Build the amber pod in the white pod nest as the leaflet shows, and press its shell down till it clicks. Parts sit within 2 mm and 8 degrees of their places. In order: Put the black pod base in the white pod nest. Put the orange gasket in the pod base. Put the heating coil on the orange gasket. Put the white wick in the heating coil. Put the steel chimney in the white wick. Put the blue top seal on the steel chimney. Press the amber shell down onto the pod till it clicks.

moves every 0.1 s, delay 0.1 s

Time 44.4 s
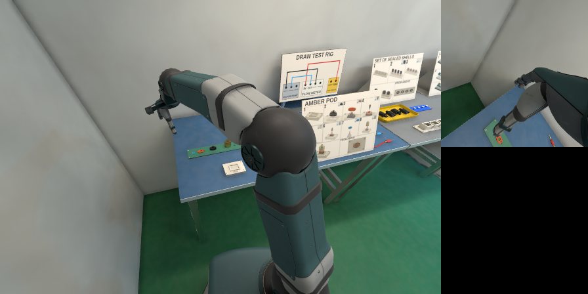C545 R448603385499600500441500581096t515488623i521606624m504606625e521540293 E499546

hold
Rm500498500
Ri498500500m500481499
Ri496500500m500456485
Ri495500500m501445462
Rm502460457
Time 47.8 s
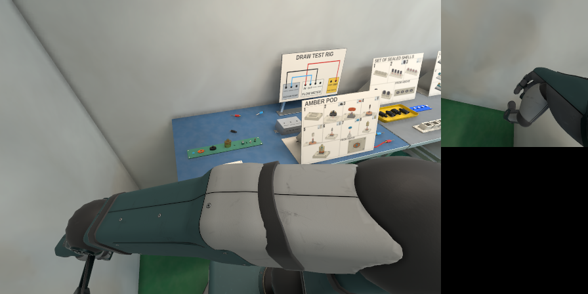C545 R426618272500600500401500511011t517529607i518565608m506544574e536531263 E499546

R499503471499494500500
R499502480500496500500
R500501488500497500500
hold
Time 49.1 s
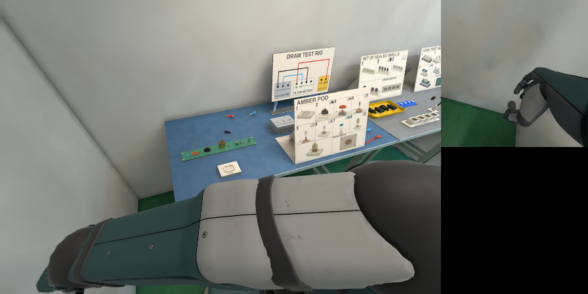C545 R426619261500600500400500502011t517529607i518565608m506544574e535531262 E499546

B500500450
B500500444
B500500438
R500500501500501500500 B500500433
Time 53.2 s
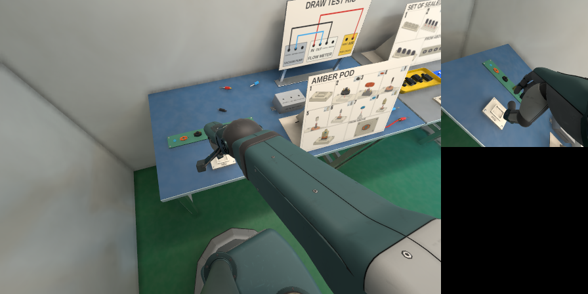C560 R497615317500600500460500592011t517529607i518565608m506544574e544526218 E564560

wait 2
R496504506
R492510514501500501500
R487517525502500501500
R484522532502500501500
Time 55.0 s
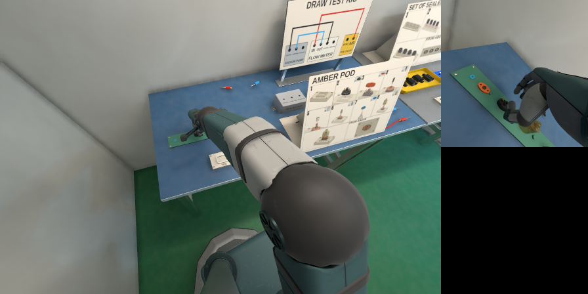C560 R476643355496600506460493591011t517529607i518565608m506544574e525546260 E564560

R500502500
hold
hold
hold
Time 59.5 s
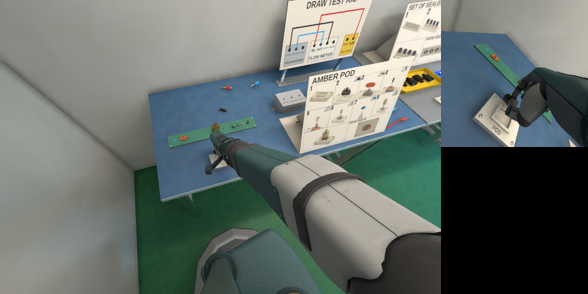C560 R499643329497599510464490593000t518534606i519555608m506544567e537532240 E564560

R508505491
R504505496
R502504499
R501503500
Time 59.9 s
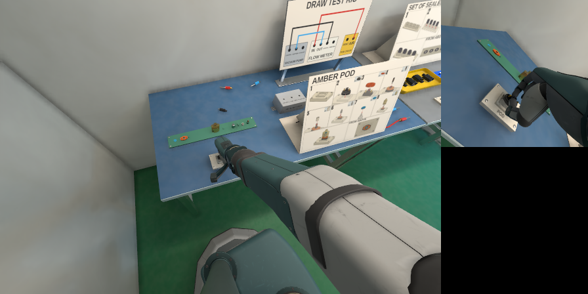C560 R503645325498599510465490593000t518534606i519555608m506544567e538531238 E564560

hold
hold
R500500500
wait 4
R500501500
R500502500501501501500
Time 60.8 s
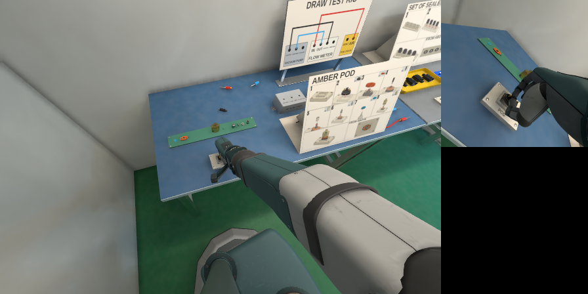C560 R503646325498599510465490593000t518534606i519555608m506544567e538532238 E564560

R500503500
R501504500
R501505500
R500504500
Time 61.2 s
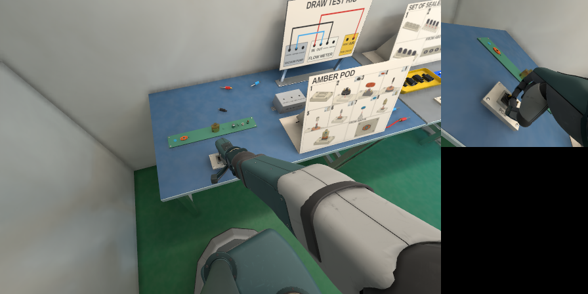C560 R503647325497599511465489593000t518534606i519555608m506544567e537532239 E564560

R500503499
hold
hold
R500500500
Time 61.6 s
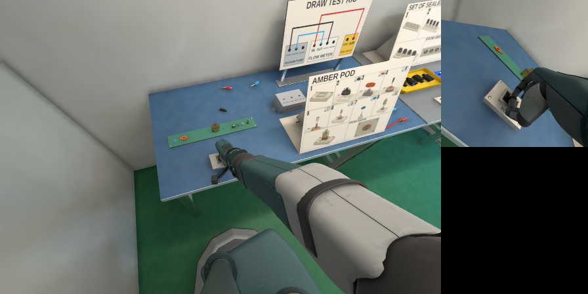C560 R503649325497599511465489593000t518534606i519555608m506544567e537532240 E564560

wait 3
Rt500501500i500498499
Rt500500499i500499500
Rt500498500i500502500
Rt500496500i499505500
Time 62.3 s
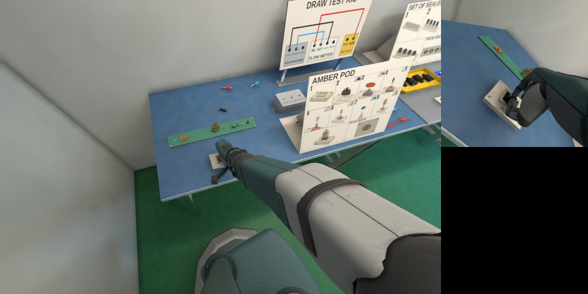C560 R503649325497599511465489593000t518534606i519555608m506544567e537532240 E564560

Rt500492501i499510499m500500502
Rt500495500m500499503
Rt500499500m500500506
Ri500501500m500500505
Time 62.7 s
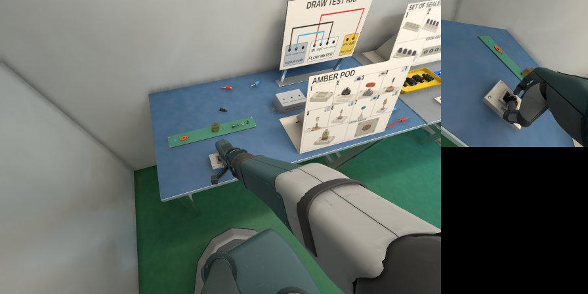C560 R503649325497599511465489593011t517527607i518564607m506543568e537532240 E564560

hold
Rm500500502
hold
hold
R500495500t499496500i499504500
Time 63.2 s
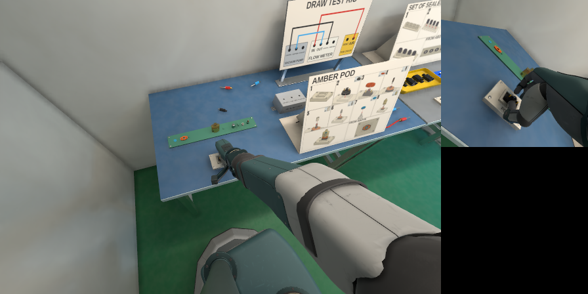C560 R503649325497599511465489593010t518529606i518565607m506543574e537532240 E564560

R498490501
R492488505500499500500
R485489509499498501500
R481493512498499501500t500499500i500501500
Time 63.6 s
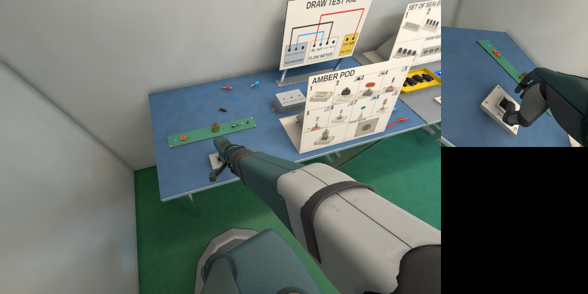C560 R501645327497599511464489593016t517525606i517569608m506543574e537532239 E564560

R479497513497500502500
R475499515497500502500
R471501517498499502500
R465501520498498502500
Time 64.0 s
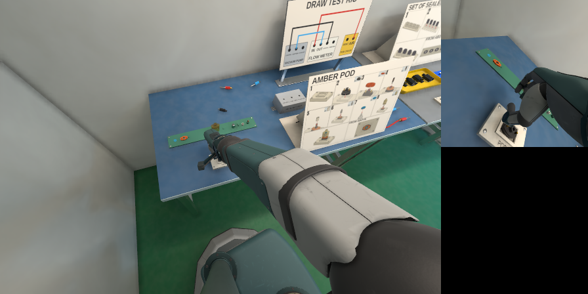C560 R491644333495600506464492593017t517524606i517570608m506543574e534534243 E564560

R461500523497498502500
R461500523497499502500
R466501520498500502500
R471501516498500502500
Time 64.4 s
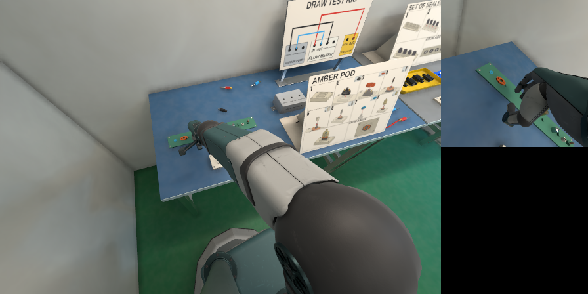C560 R475644342492600501462496592017t517524606i517570608m506543574e527540252 E564560

R476501513498501502500
R480501512498502502500
R483502510498502502500
R488505507
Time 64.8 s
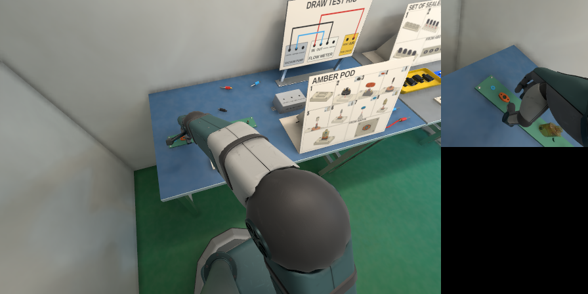C560 R465645348490599497464499593017t517524606i517570608m506543574e521546258 E564560

R493506504
R497504502
R499503500500500500500
R500502499
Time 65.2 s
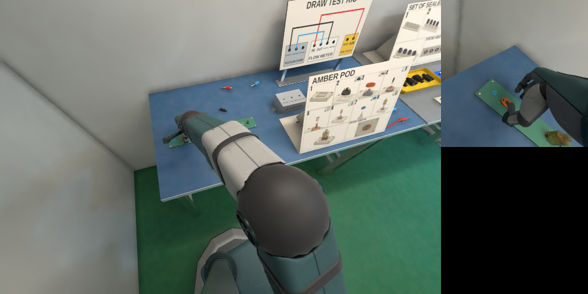C560 R462647350489599497464499593017t517524606i517570608m506543574e519550261 E564560

hold
R500501500
hold
hold
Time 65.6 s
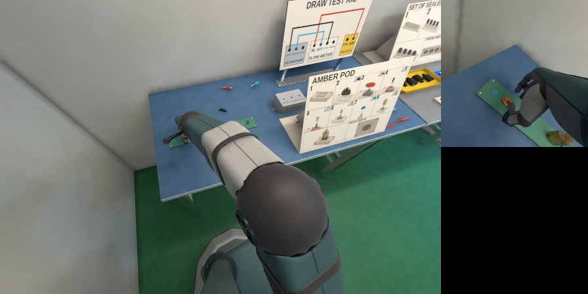C560 R462648350489599497464499593017t517524606i517570608m506543574e519550261 E564560

hold
hold
R501507499
R501514499499500500500
R500515500
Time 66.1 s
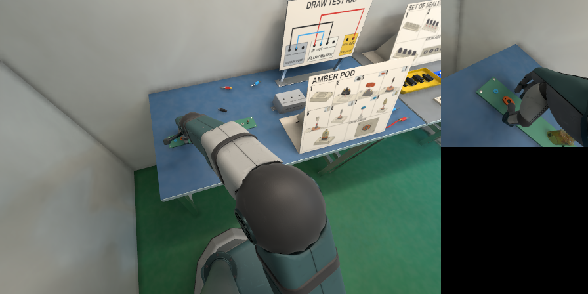C560 R462650350489599496464499593017t517524606i517570608m506543574e519550261 E564560

R500511500
R500506499
hold
R500500500
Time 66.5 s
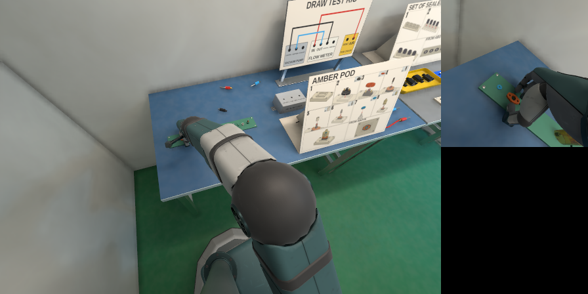C560 R462654350489599496464500593017t517524606i517570608m506543574e518552263 E564560

hold
Rt501505500i501495500
hold
Ri500495500
Ri500495500
Rt500501500i500495500
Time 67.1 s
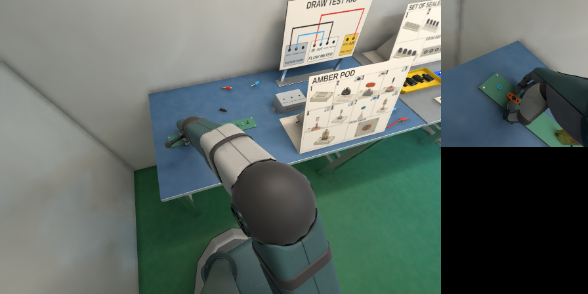C560 R462654350489599496464500593010t518529606i518565608m506543574e518552263 E564560

Rt500502500i501495500
Rt500503500i501495500
Rt500504500i501495500
Rt500500499i500499499
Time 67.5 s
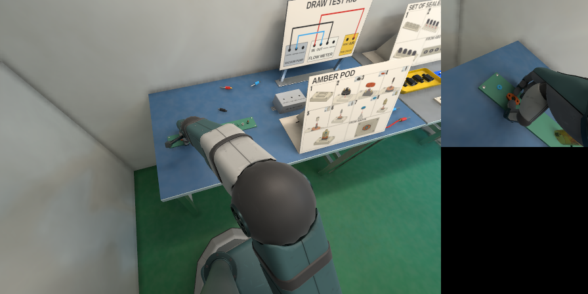C560 R462654350489599496464500593005t518531607i518559608m506543574e518552263 E564560

Rt500501498i500498498m500500497
hold
Rt500504499i500497499m500500497
Rm500500497
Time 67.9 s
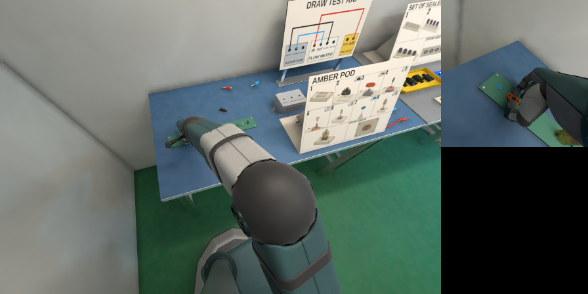C560 R462654350489599496464500593005t518531606i518559608m507543571e518552263 E564560

Rt500503499m500500497
Ri501496498m500500497
R500499500
R500495500
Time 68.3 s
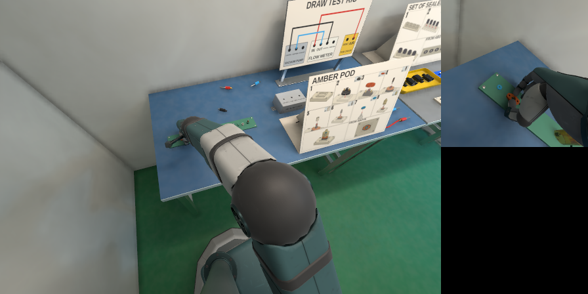C560 R462654350489599496464500593004t518532606i518559608m507543568e518552263 E564560

R502489498
R508486492500501500500
R515486486499501500500
R519488482498501499500
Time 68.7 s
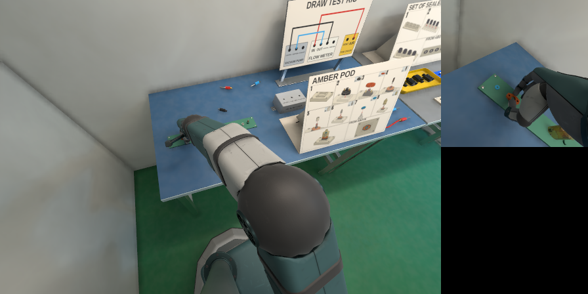C560 R465648347489599496465500594004t518532606i518559608m507543567e520547259 E564560

R521491480497502498500
R526493475497502498500
R531492471497502498500
R532492469497503499500m500501499
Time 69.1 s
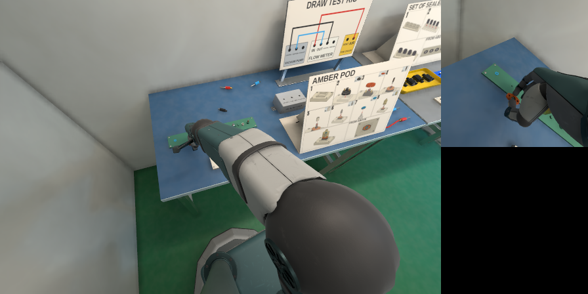C560 R475645337491599493467504594004t518532606i518559608m507543567e525542253 E564560

R530493470497503499500
R526494476497502498500
R521495481496502498500
R517497484496502498500
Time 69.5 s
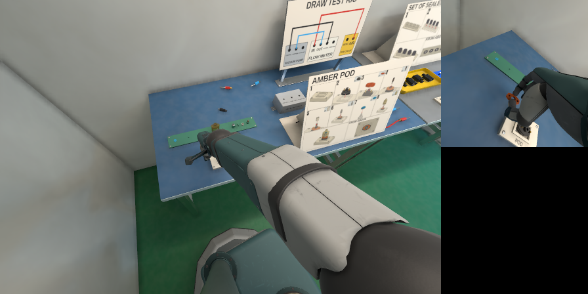C560 R487642326492599490471508596004t518532607i518559608m507544566e532534243 E564560

R515499487497502498500
R512502490498501499500
R507504493
R504503497
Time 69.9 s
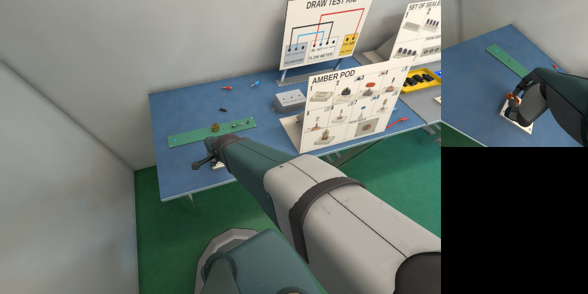C560 R493642320494599486474512596004t518532607i518559608m507544566e535532238 E564560

R502501500499500500500
R500500500
hold
R500500500500500500500 B501500500
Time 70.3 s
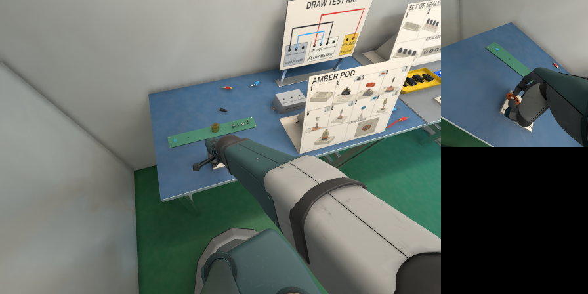C560 R493643320494599485474512596004t518532607i518559608m507544566e535532238 E564560

B510500500
B523500500
B532500500
B530500500
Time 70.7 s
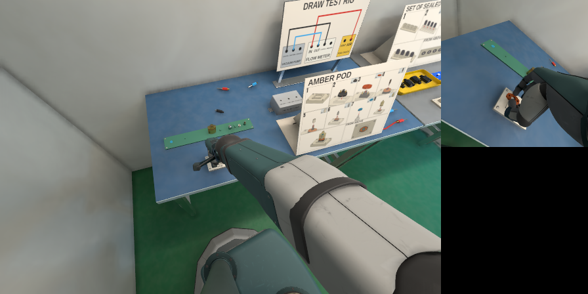C560 R493643320494599486474512596004t518532607i518559608m507544566e534532237 E564560

B518500500
hold
hold
hold
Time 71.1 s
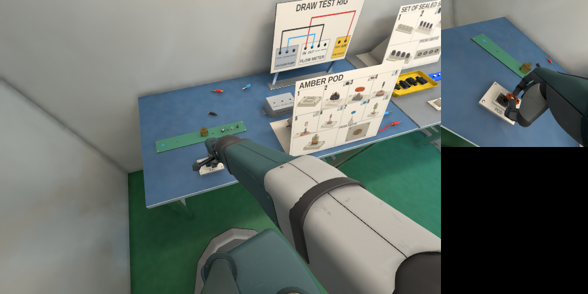C560 R493643320494599485474512596004t518532607i518559608m507544566e535532238 E564560

hold
R498503499498500500500
R496506498497501499500
R497506499
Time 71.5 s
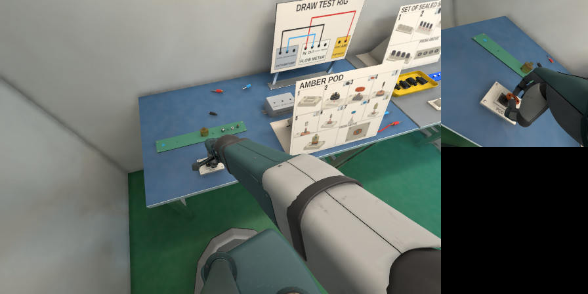C560 R493644319494598484474514596004t518532607i518559608m507544566e535532239 E564560

R499503500499500500500
R500502499500500500500
hold
hold
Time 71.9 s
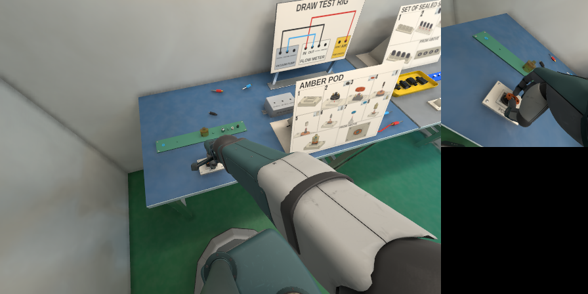C560 R492646319494598482475516595004t518532607i518559608m507544566e534533240 E564560

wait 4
R499501500501500501500
R499502500502500501500
R500502500502500501500
R500502500
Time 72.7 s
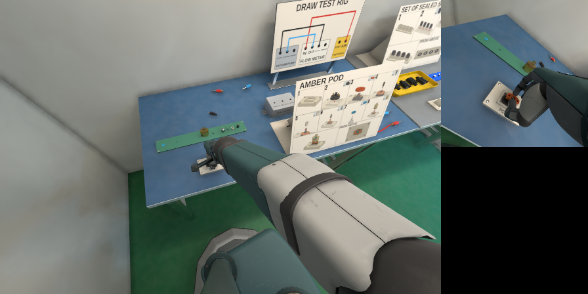C560 R492646319493598484475514596004t518532607i518559608m507544566e534533240 E564560

R500501499
R501500498
hold
hold
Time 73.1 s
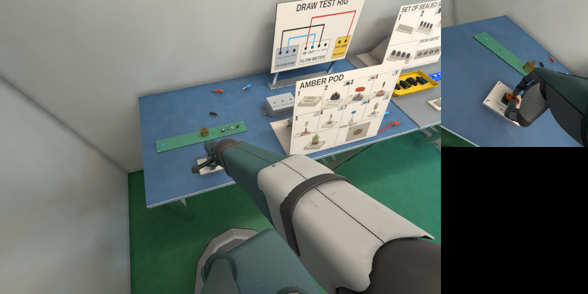C560 R492646319493599485475513596004t518532607i518559608m507544566e534533240 E564560

R500501500501500501500
R500502500503500502500
R500502499505500503500
R500502499506500503500
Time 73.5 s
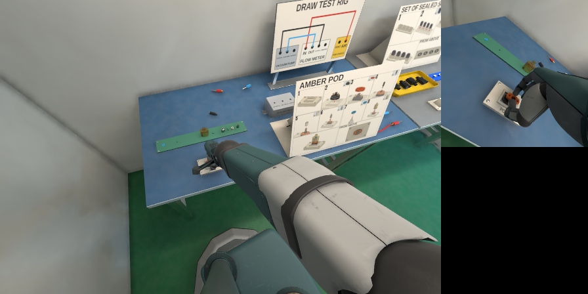C560 R492647319492599487475510596004t518532607i518559608m507544566e534533240 E564560

R500502500504500502500
R500502500
hold
hold
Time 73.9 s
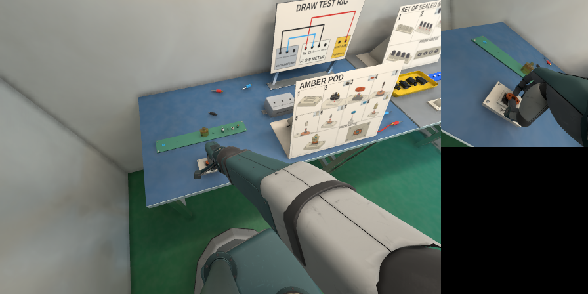C560 R492647319489599493475504597004t518532607i519559607m507544566e535532239 E564560

hold
hold
hold
hold
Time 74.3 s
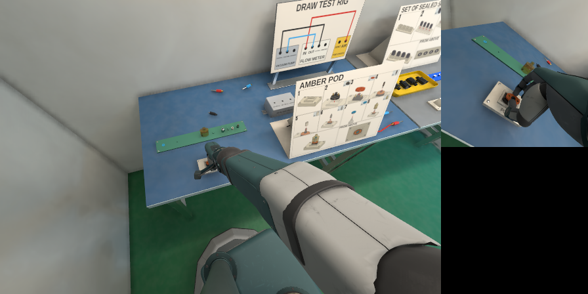C560 R492647319489599493475504597004t518532607i519559608m507544566e535532239 E564560

R500500500499500500500
R500499501498501500500
R500499501498501500500
R500501500
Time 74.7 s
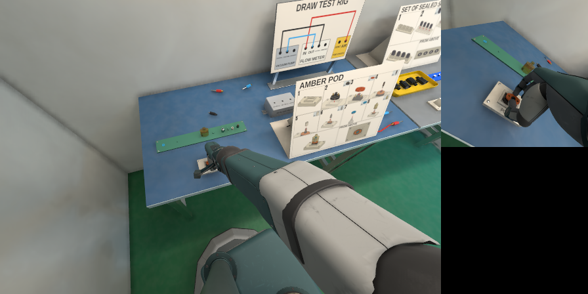C560 R492647319489599492475505597004t518532607i519559608m507544566e534532239 E564560

hold
R500502500
hold
hold
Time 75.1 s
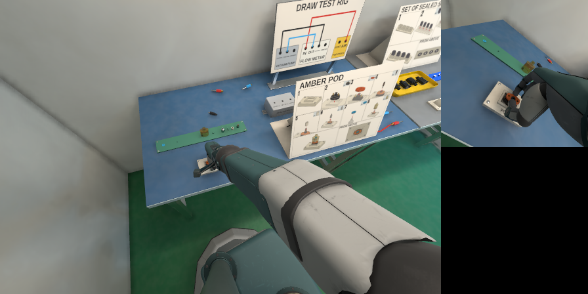C560 R492648319489599491476506597004t518532607i519559608m507544566e534533240 E564560

hold
hold
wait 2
R500500500498502500500
R500501500496504501500
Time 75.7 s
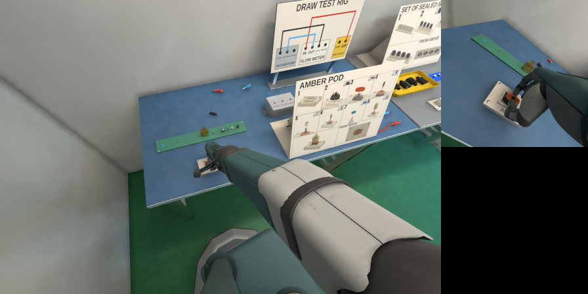C560 R492648319489599491476506597005t518532607i518559608m507544566e534533240 E564560

R500502501
R500503500499501500500
hold
R500501500
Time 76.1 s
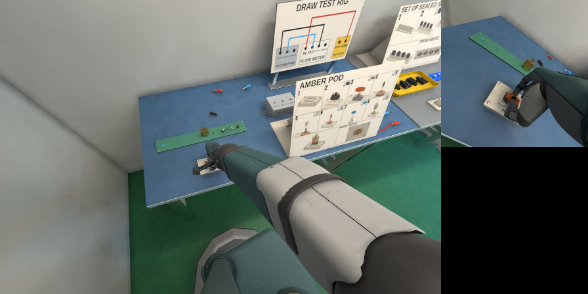C560 R492649319488598487479510597005t518532607i518560608m507544566e534533241 E564560

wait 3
Rt500501499i500498499
Rt500501500i500499500
Rt500498500i500502500
Rt500495501i500504500
Rt499491500i499510500m500500502
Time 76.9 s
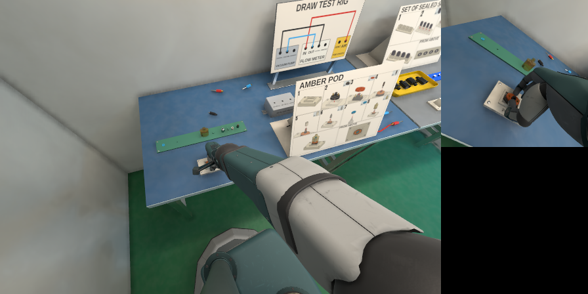C560 R492649319488598487479510597006t518532607i518560608m507544566e534533241 E564560

Rt499493500m500499505
Rt499497499m500500505
Rm500500505
hold
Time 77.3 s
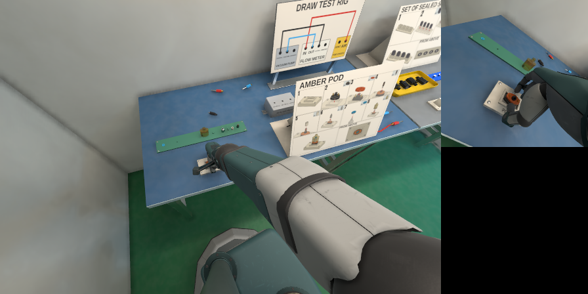C560 R492649319488598487479510597018t517523607i517570608m507544571e534533241 E564560

hold
R500495500m500500501
R501491501
R504489505500501500500
